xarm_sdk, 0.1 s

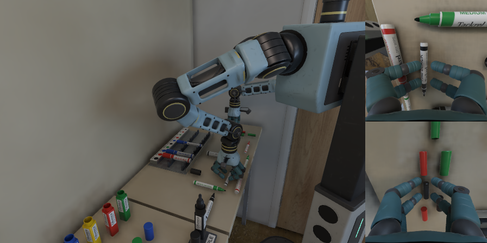R 530 -101 26, 0 0 -100, -56 83 0, 17, tips 19 -16 131, 19 17 131, -19 17 131, -19 -17 131. L 220 213 3, 0 0 -100, 83 56 0, 14, tips 18 15 109, 19 -15 109, -19 -15 109, -19 15 109. Base. Camera -323 719 576, 80 -45 -40, -51 -86 -4
right.set_servo_cartesian([530.1, -101.3, 25.6, 179.9, 0.0, -146.2])
right.set_gripper_position(130)
right.move_thumb(18.8, -16.2, 131.0)
right.move_index(18.6, 17.1, 130.8)
right.move_middle(-18.6, 16.5, 131.4)
right.move_ring(-18.6, -16.6, 131.2)
left.set_servo_cartesian([219.6, 212.7, 3.4, 179.8, 0.2, 123.9])
left.set_gripper_position(106)
left.move_thumb(18.5, 14.9, 109.2)
left.move_index(18.6, -15.2, 109.1)
left.move_middle(-18.6, -15.5, 108.9)
left.move_ring(-18.6, 15.4, 108.9)
base.move(0.0, 0.0, 0.0)

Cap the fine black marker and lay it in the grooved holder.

right.set_servo_cartesian([529.5, -101.8, 14.1, 180.1, 0.1, -146.2])
right.set_gripper_position(73)
right.move_thumb(18.8, -11.3, 131.0)
right.move_index(18.6, 13.1, 130.8)
right.move_middle(-18.6, 10.6, 131.4)
right.move_ring(-18.6, -11.7, 131.2)
left.set_servo_cartesian([219.8, 212.6, -7.7, 179.9, 0.2, 123.4])
left.set_gripper_position(44)
left.move_thumb(18.5, 10.0, 109.2)
left.move_index(18.6, -10.3, 109.0)
left.move_middle(-18.6, -10.6, 108.9)
left.move_ring(-18.6, 10.4, 108.9)
